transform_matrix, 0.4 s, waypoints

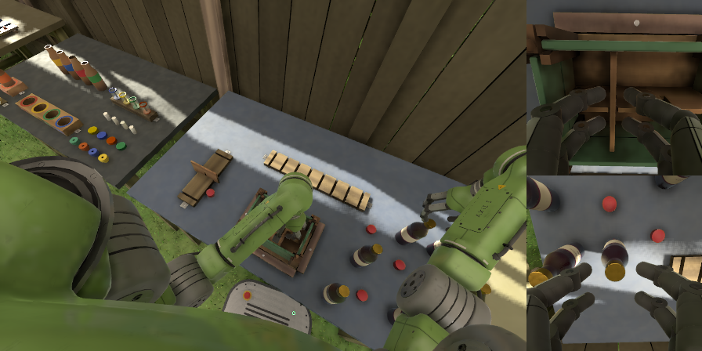R 469 -379 198, 0 0 -100, 20 98 0, 46, tips 19 -31 147, 18 31 147, -18 31 147, -18 -31 147. L 343 24 91, 0 -1 -100, 21 98 -1, 18, tips 19 17 146, 18 -17 146, -18 -17 146, -18 17 146. Base. Camera 97 20 803, 49 17 -85, 32 -95 0
right matrix: -0.979 0.203 -0.004 0.469 0.203 0.979 0.003 -0.379 0.005 0.002 -1.000 0.198; gripper: 0.046; thumb: 0.019 -0.031 0.147; index: 0.018 0.031 0.147; middle: -0.018 0.031 0.147; ring: -0.018 -0.031 0.147
left matrix: -0.978 0.210 -0.002 0.343 0.210 0.978 -0.008 0.024 0.000 -0.008 -1.000 0.091; gripper: 0.018; thumb: 0.019 0.017 0.146; index: 0.018 -0.017 0.146; middle: -0.018 -0.017 0.146; ring: -0.018 0.017 0.146
base: 0.000 0.000 0.000

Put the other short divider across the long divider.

right middle: -0.018 0.031 0.146; ring: -0.018 -0.030 0.147
left matrix: -0.999 0.049 0.001 0.364 0.049 0.999 -0.009 0.057 -0.001 -0.009 -1.000 0.142; gripper: 0.015; thumb: 0.019 0.016 0.147
